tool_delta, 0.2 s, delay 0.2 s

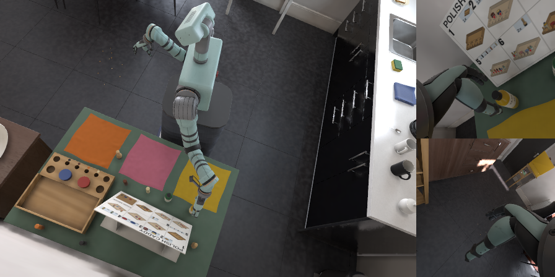R -172 1293 1155, 15 99 -3, -97 16 18, 81, tips 13 -10 103, 18 89 104, 3 90 105. L 182 1288 221, -1 100 0, 20 0 98, 62, tips 13 -2 105, 18 -77 105, 3 -77 105. Base. Camera 2214, 17 89 42, 98 -19 0

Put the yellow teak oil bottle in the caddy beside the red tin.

R500500500 L500499504500500500501t500500500m500500500
